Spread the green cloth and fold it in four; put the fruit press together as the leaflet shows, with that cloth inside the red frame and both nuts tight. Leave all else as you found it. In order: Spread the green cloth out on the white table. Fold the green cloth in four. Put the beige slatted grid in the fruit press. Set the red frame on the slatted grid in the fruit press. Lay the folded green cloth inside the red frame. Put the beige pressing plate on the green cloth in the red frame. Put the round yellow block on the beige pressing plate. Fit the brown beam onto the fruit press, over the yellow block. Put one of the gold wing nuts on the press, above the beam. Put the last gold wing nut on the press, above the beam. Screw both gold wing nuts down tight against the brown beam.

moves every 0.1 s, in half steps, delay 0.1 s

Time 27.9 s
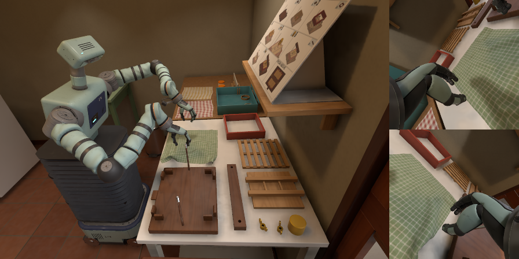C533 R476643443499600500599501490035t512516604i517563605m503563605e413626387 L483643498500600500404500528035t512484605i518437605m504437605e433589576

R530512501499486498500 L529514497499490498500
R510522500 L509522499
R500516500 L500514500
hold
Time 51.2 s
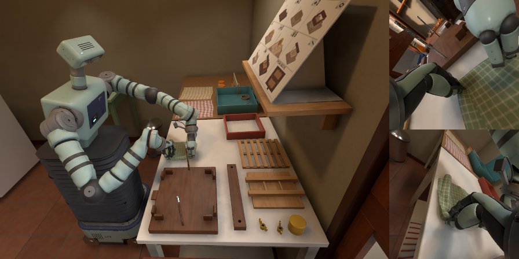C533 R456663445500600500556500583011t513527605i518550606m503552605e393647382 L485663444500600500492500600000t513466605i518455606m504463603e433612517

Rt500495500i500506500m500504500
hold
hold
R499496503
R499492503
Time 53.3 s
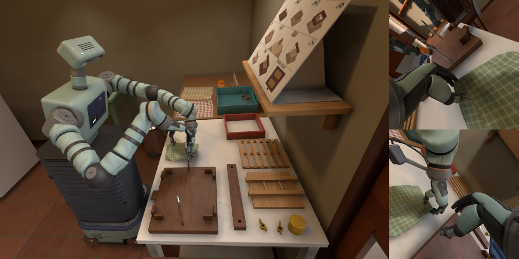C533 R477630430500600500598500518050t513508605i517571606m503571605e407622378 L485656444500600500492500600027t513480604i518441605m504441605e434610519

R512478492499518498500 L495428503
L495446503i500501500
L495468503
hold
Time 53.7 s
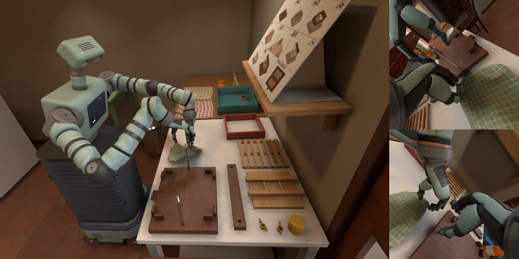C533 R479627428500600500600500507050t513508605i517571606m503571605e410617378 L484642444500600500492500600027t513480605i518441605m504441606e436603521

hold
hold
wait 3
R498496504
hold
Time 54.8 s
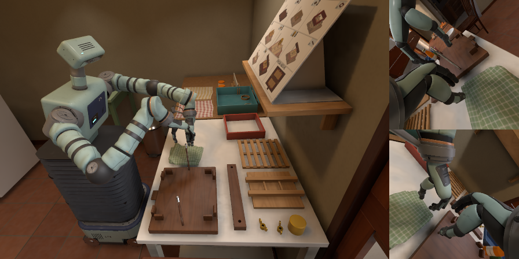C533 R479627428500600500600500508050t513508605i517571606m503571605e410617378 L484642444500600500492500600027t513480605i517442605m504441606e436602521

B514513501
B524521501
R507500510 B533529501
B539535502
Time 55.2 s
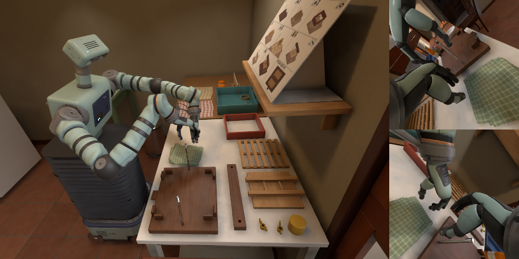C533 R487627435501600500600499508050t513508605i517571606m503571605e417617384 L492642450500600500492500600027t513480605i517442605m504441606e442602526

B543539502
R496494501500500500500 B545540502
B545540502
B542537502
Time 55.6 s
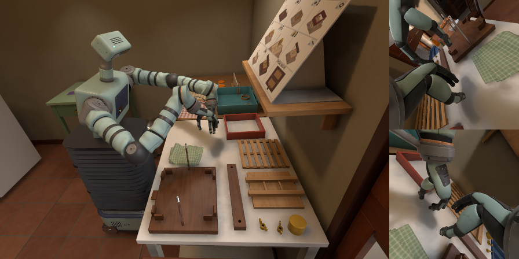C533 R508627452500600500600500508050t513508605i517571606m503571605e437617399 L513642468500600500492500600027t513480605i517442605m504441606e462602542

B537533501
B530527501
B521519501
B511510501
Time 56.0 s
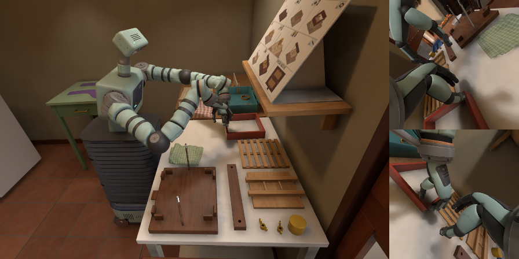C533 R525627466500600500600500509050t513508605i517571606m503571605e454617413 L530642481499600500491500600027t513480605i517442605m504441606e479602556

hold
hold
hold
hold
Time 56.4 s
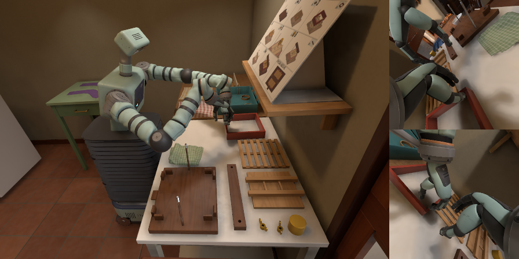C533 R525627466501600500600499509050t513508605i517571606m503571605e457617416 L531641482500600500491500600027t513480605i517442605m504441606e482602559

hold
hold
hold
hold
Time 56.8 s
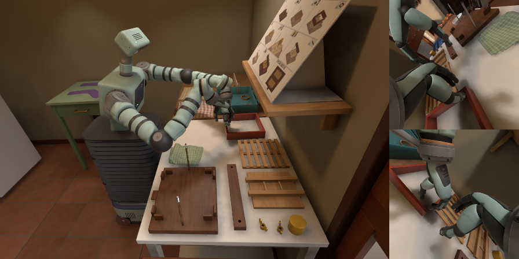C533 R526627467500600500600500509050t513508605i517571606m503571605e458617416 L531642482499600500491500600027t513480605i517442605m504441606e482602559

hold
hold
R519492492500502500500 L498492526500488500500
R540486477500504500500 L497486548500474500500
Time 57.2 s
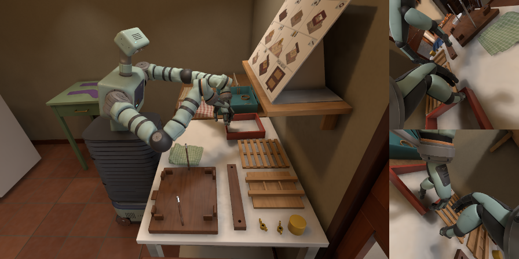C533 R527627466500600500600500509050t513508605i517571606m503571605e457617416 L531642483500600500490500599026t513480605i517442605m504441606e482602559

R558486468500504500500 L495484559500468500500
R574486459499506498500 L494484562500466500500
R579492453499508498500 L496482561498466501500
R581502452499508498500 L497484563498466501500
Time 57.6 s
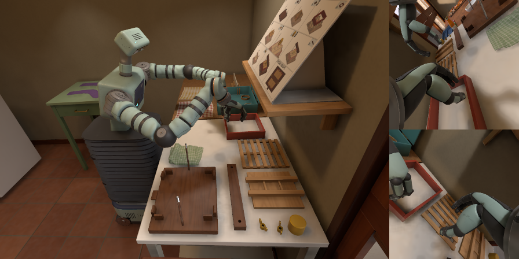C533 R541625458499600501600501505050t513508605i517571606m503571605e461615420 L531639495500600500466500594026t513480605i517442605m504441606e485601577

R576522455499508498500 L497484563500466500500
R568542461498508497500 L496482561501466502500
R555562467498508497500 L498482560501466502500
R542576473499508498500 L498482560500466500500
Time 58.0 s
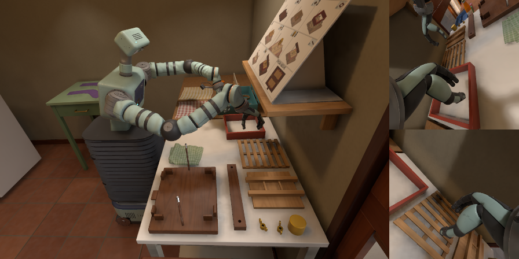C533 R558632448499600501600501499050t513508605i517571606m503571605e467613428 L531636509500600500442500582026t513480605i517442605m504441606e485597593

R532580480499508498500 L498484560500466500500
R526576485498506497500 L496484561501468502500
R513564491 L497482563501466502500e487474541
R503546498 L499482562500466500500e486472536
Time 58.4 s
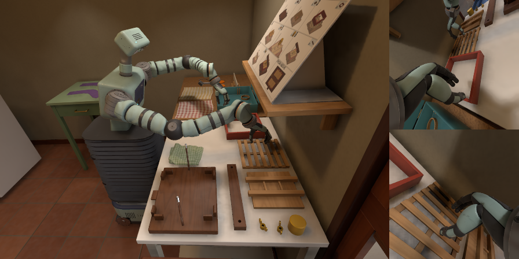C533 R565649444500600500600500494050t513508605i517571606m503571605e470616434 L530633522500600500423500564026t513480605i517442605m504441606e482593604

R499522498 L496482558500466500500
L498482560500466500500
L498484560501466502500
L498484560501466502500
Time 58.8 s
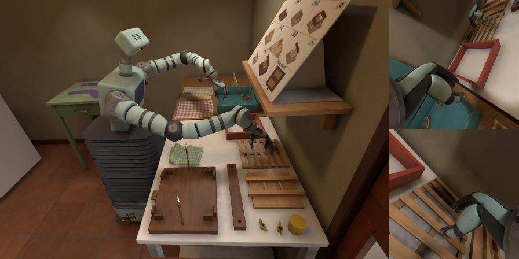C533 R566654444500600500600500494050t513508605i517571606m503571605e469619435 L530630536501600499409501541026t513480605i518442605m504441606e478587613

L497484553500470500500
L496486544500476500500
L498492526501486502500
L498496508
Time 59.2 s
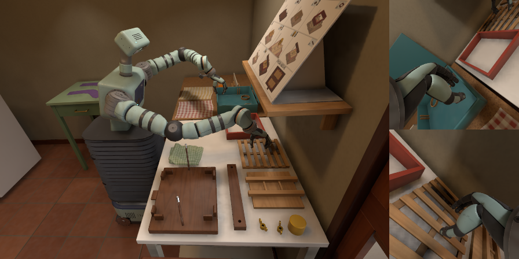C533 R566654444500600500600500494050t513508605i517571606m503571605e469619435 L530627546500600499402500521026t513480605i518442605m504441606e474583619

hold
hold
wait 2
L499498498
L501498497
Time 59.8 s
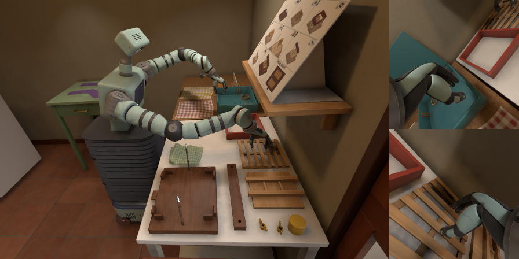C533 R566654444500600500600500494050t513508605i517571606m503571605e469619435 L530627547500600500402500521026t513480605i517442605m504441606e474582619

hold
hold
hold
R496518501
R494542502
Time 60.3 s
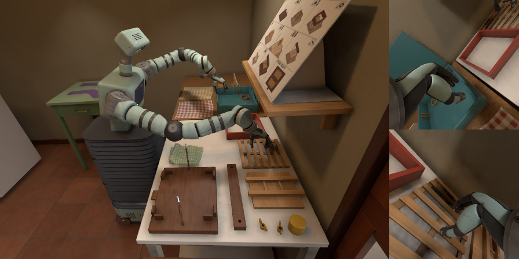C533 R566654444500600500600500494050t513508605i517571606m503571605e469619435 L531627546500600500402500521026t513480605i518442605m504441606e474582619

R494544502500502500500
R496532501
R496516501500500500500
Rm500502500
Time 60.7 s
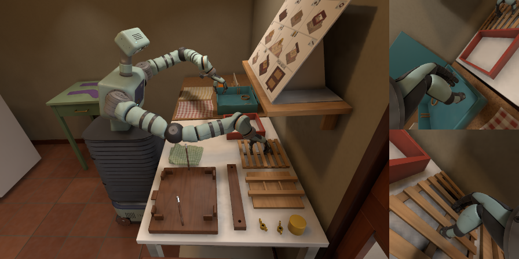C533 R566663444501600500600499493050t513508605i517571606m503569605e468622436 L531627546500600500402500521026t513480605i518442605m504441606e474582619

Rt500505500i500495500m500494500
Rt500511500i500489500m500488500
Rt500512500m500488500
Rt500508500i500489500m500501500
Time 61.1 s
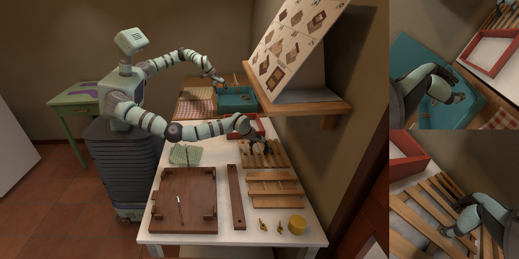C533 R566663444501600500600499494046t512510605i517569606m503568605e469622436 L531627547500600500402500521026t513480605i518442605m504441606e474583619

Rt501507499i500497499m501497499
Rt502516497i500492498m501494498
Rt502523495i500487497m501491498
Rm500491498
Ri500485497m500489498
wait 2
R494486499
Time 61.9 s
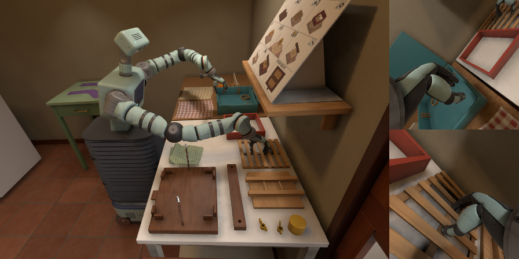C533 R566663444500600500600500494042t512512604i518567605m503567605e469622436 L531627547500600500402500521026t513480605i518442605m504441606e474583619

R493462497
R492432488
R484412477
R478404461
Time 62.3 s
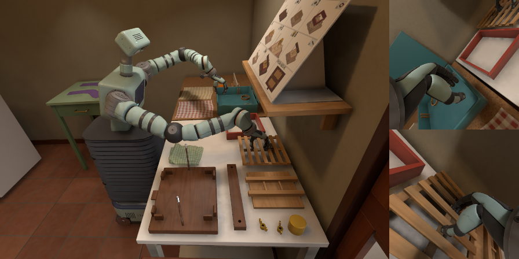C533 R565654442500600500600500494042t513512605i518566605m503566605e468620434 L531627546500600500402500521026t513480605i518442605m504441606e474582619

R475404449
R471406444
R471408444
R471408444
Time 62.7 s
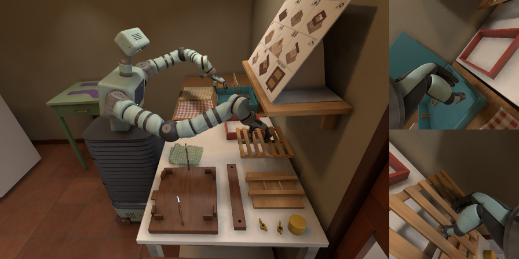C533 R560633430500600500600500494042t513512605i518566605m503566605e466613426 L531627546500600500402500521026t513480605i518442605m504441606e474582619

R468410442
R455416439
R444428436
R431442436
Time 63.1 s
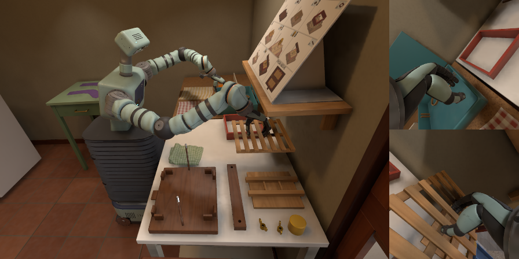C533 R552615417500600500600500494042t513512605i518566605m503566605e463604419 L531627546500600500402500521026t513480605i518442605m504441606e474582619

R421458435e448490446
R415474437
R409486439
R408496440
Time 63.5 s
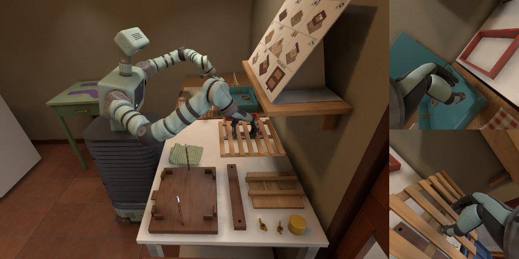C533 R535608402501600500600499494042t513512605i518566605m503566605e451602406 L531627546500600500402500521026t513480605i518442605m504441606e474582619

R405502444
R403510450
R402520456
R403534465e407520471
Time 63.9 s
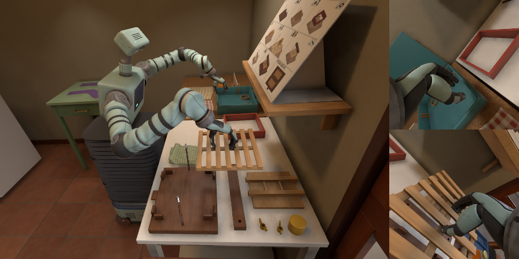C533 R514610390501600500600499494042t513512605i518566605m503566605e430603394 L531627546500600500402500521026t513480605i518442605m504441606e474582619

R405544475e413540482
R409556485e419558492
R412564492e423568502
R414570499e426572509
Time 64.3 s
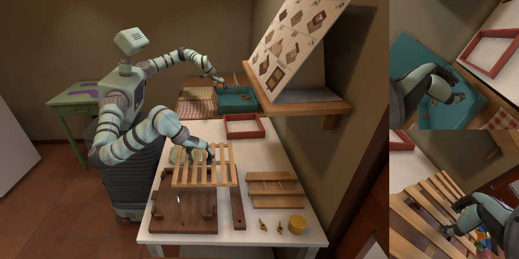C533 R494621385501600500600499494042t513512605i518566605m503566605e410612390 L531627546500600500402500521026t513480605i518442605m504441606e474582619

R418568501e432570518
R432562500
R450554501
R470546502
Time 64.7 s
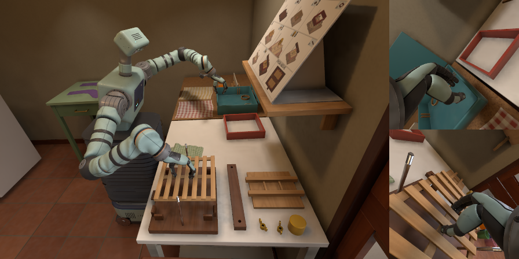C533 R479636384501600500600499494042t513512605i518566605m503566605e394627393 L531627546500600500402500521026t513480605i518442605m504441606e474582619

R487532502
R497516502
hold
hold
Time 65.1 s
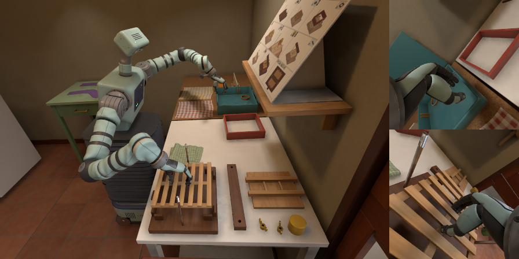C533 R476642384500600500600500494042t513512605i518566605m503566605e390633396 L531627546500600500402500521026t513480605i518442605m504441606e474583619

hold
hold
hold
R499496503
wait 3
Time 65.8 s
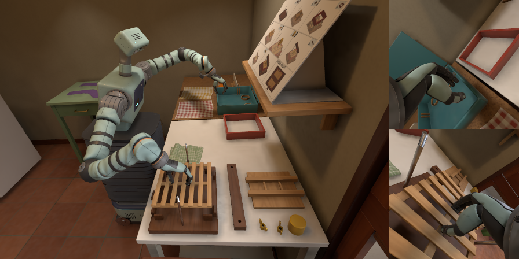C533 R476642384500600500600500494042t513512605i518566605m503566605e390633396 L531627546500600500402500521026t513480605i518442605m504441606e474582619

R499504503
R499514503
R501516502
R501518502
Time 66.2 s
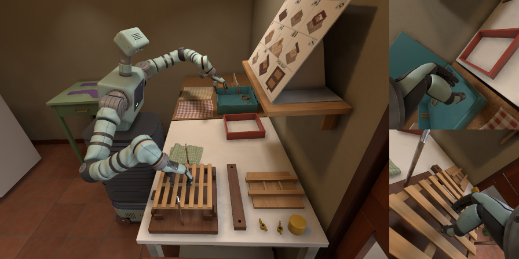C533 R477645384500600500600500494042t513512605i518566605m503566605e390634397 L531627546500600500402500521026t513480605i518442605m504441606e474582619

R498522501e506522513
R497524502e505526514
R497526502
R498526501
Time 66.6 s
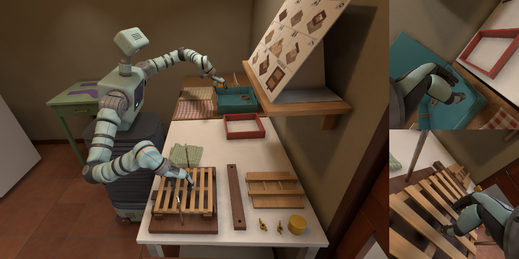C533 R477651384500600500600500494042t513512605i518566605m503566605e390639399 L531627546500600500402500521026t513480605i518442605m504441606e474582619

R499520503
R498512504
R497504502
hold
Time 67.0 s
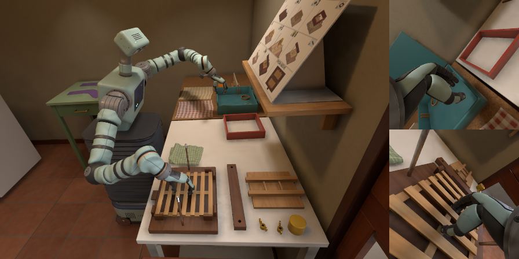C533 R477656384500600500600500494042t513512605i518566605m503566605e390642401 L531627546500600500402500521026t513480605i518442605m504441606e474583619

hold
Rt501512498i499493499m500495499 L495508479496508491500t500502500i500498500m500498500
Rt500501500i500500501m500499500 L490520458493516483500
Rt500499500i500501500m500501500 L489522449492520478500
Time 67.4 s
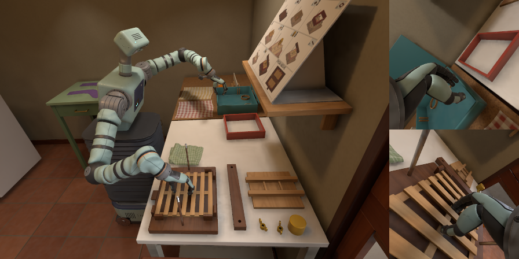C533 R477656384500600500600500494042t513511605i518566605m503566605e389642402 L530629543504600498403505525028t513481605i518441605m504440606e475584619

R498492501t500499500i500502500m500502500 L490522446491522477500
R501472502t500499500i500502500m500503500 L490522446490524478500
R507448507500498500500t500505500i500498500m500499500 L490526451490524478500
R526436523500490500500t500513498i500492499m500495499e533462475 L492534457491522477500
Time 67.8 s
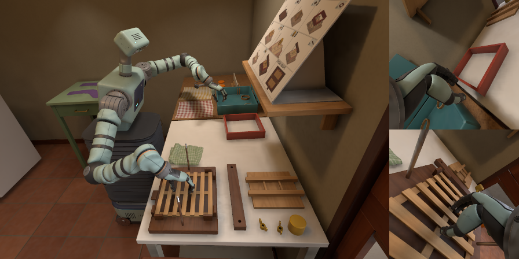C533 R477652384500600500600500494047t513509605i518568605m503569605e390641400 L529634530520597490411522540030t513482605i518440605m504439606e477592616

R548434538499484498500t501521496i500486498m500492498e555460474 L496544462491520480500
R565434545501480497500t500502500i500497500m500497500e568454475 L503548473495512489500
R573434549502478499500i500502501m500499501e577450481 L507544485
R572432552502476499500t500502500i500498500m500498500e581448488 L505526494499502498500
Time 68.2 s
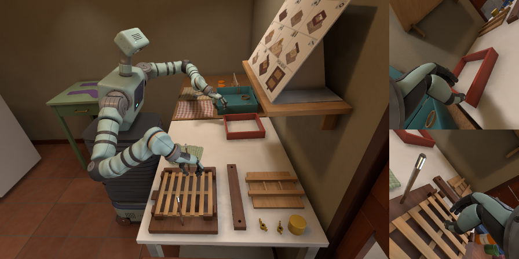C533 R491637394500600500600500509030t513520604i518561605m503563605e404628394 L530646522529594483420534549030t513482605i518440605m504439606e478605613

R573432554502476496500t500498501i500500501m500499501e586450494
R573434557502476496500t500503500i500498500m500499500e587456503
R575438560502476496500t500497501i500502501m500499501e592462514
R574446565502474496500i500501500e595472525
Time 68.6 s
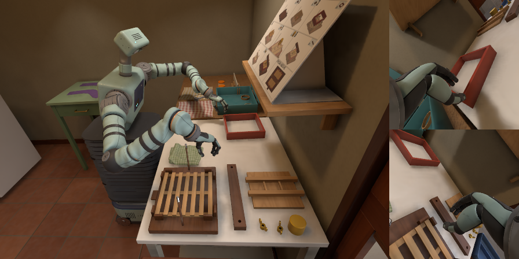C533 R506625404501600501597499525027t513521604i518560605m503562605e418619393 L530647522530594482420534549030t513482605i518440605m504439606e478606613

R573456574502474496500m500499500e596482534
R573466581502476496500
R572476587501474494500
R568484592501474494500
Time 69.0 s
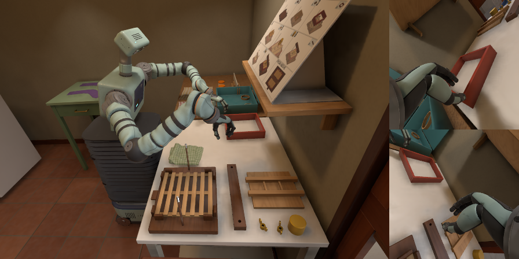C533 R522617420502600503590497542029t513519605i518561605m503561605e438613399 L530647522529594482420534549030t513482605i518440605m504439606e478606613

R563492595501476497500
R561496596501476497500
R563498598502476496500e576500579
R561502599502474496500
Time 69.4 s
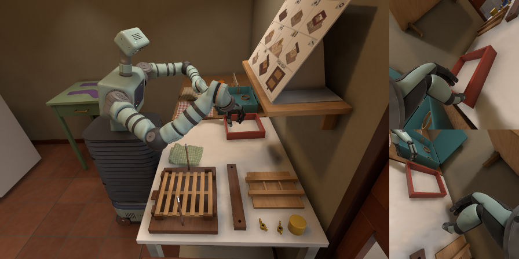C533 R537615440503600504581496559029t513519605i518561605m503561605e455612412 L530647522529594482420534549030t513482605i518440605m504439606e478606613

R555508601502472496500
R539522599502472496500
R520540593499472496500
R495558577499474496500
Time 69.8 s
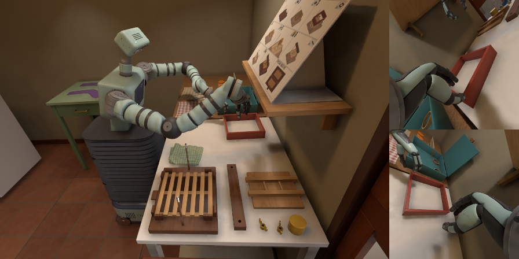C533 R548619461503600506567494574029t513519605i518561605m503561605e468611428 L530647522529594482420534549030t513482605i518440605m504439606e478606613

R472572561502476496500
R461580546503478498500
R462580536502480499500
R475568524
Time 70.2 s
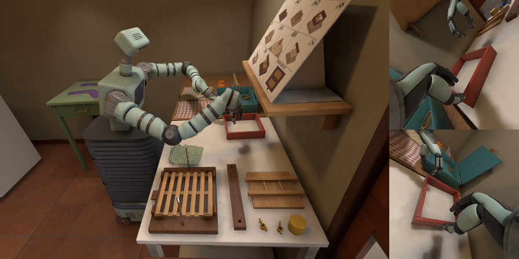C533 R542636474505600507552492585029t513519605i518561605m503561605e467622432 L530647522529594482420534549030t513482605i518440605m504439606e478606613

R489550512500496500500
R496526505
hold
hold
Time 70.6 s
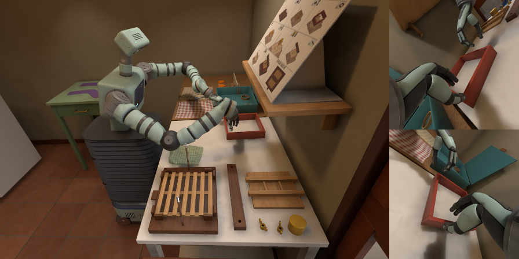C533 R540646476504600507549492587029t513519605i518561605m503561605e464630433 L530647522529594482420534549030t513482605i518440605m504439606e478606613

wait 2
R498516501 L503516498
R498536504 L510534493
R501544504 L514542493
R499544503e496524519 L513542494
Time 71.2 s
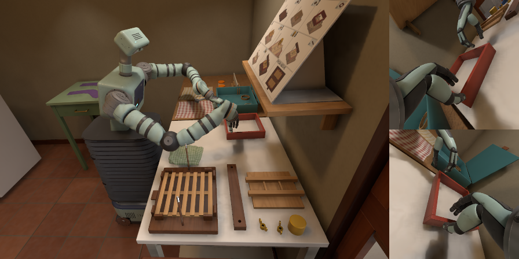C533 R540650477504600507549492587029t513519605i518561605m503561605e463632434 L532651521529594482420534549030t513482605i518440605m504439606e478608612

R498536504 L508534494
R498526504 L504524495
R498510501 L502510499
R497500499500500500500 L500500500
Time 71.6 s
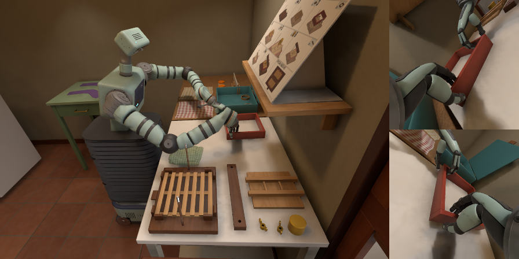C533 R541659477504600507549492587029t513519605i518561605m503561605e461637436 L534659520529594482420534549030t513482605i518440605m504439606e478614609

hold
Rt500503500i500497500m500497500 Lt500497500i500502500m500504500
Rt500505500i500495500m500495500 Lt500494500i500504500m500506500
R498496501t500505500i500495500m500495500 Li500504500m500506500
Rt500505500i500494500m500495500 Lt500495500i500505500m500506500
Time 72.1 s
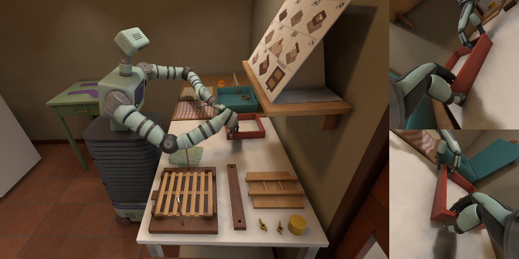C533 R541660477504600507549492587025t513521605i518558605m503558605e461637436 L535660520529594482420534549025t513480605i518441605m504442606e478614609

Rt500504500i500494500m500495500 Lt500496500i500505500m500506500
Rt499505500i500494500m500500499 Lt500496500i500505500m500506500
Rt499505500i500494500m500501500 Lt499501500i500505500m500506500
Rt500500499i500494500 Li501500500m500506500
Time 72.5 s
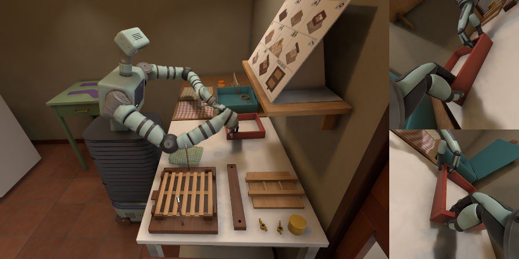C533 R541660477504600507549492587014t513526605i518551606m503555606e461637436 L534660520529594482420534549014t513475605i518447605m504449606e478614609

Rt500499500i500494500 Lm500506500
Rt500501500 Lt500493498i500505498m500502498
Rt501514496i499492496m500495498 Lt501481494i499513496m500504497
Rt503523491i499487493m500492497 Lt503471488i498519492m500507495
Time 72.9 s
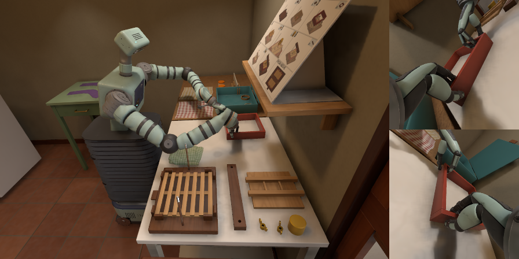C533 R541660477504600507549492587012t512526605i518546606m503556606e461637436 L535660520529594482420534549012t513476605i518448605m504456605e478614609

Lt503469485i498522490m501509495
Rt504523491i498486493 Lt503470484i500523489m501510494
Rt505524490i497485493m500493497 L497496499i501523489m501511494
Rt506527487i499483491m501492496 Lt500471485
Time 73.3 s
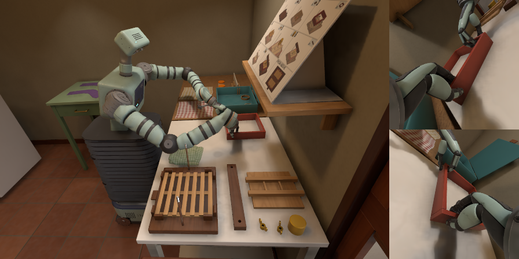C533 R541660477504600507549492587007t511529604i518545605m503554605e461637436 L535660520529594482420534549005t516470603i518450605m505456604e478614609

Rt508530485i500481490m501491497
Rt508528486m500492497
Rt507523490i499485493m500494498
Rt508525488i499484492m500493497
Rt509528486i499482491m500492497 Lt499471485m503508495
R497492502t509532482i499479488m500490495 L497494499
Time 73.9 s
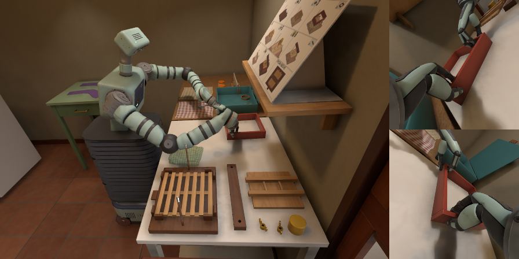C533 R541660477504600507549492587006t509530604i517545605m504553605e461637436 L535660520529594482420534549004t516470603i516450605m501458604e478614609

R497474502 L497474499
R497448502497500499500t510532482 L494450499e507466500
R491422501 L491424497t497471485e508448502
R484404499500502500500 L485404496e508440502
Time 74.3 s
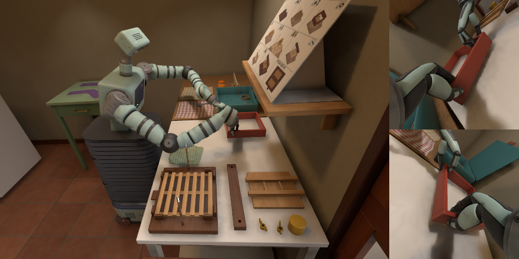C533 R541655477504600506549492587005t509530604i517544605m503553604e462634435 L535655520529594482420534549004t517470603i517450605m506457604e479611609

R479392495 L480392492
R473388492 L473388489500502500500
R460390488 L460388484
R445398484 L445396480t495471485
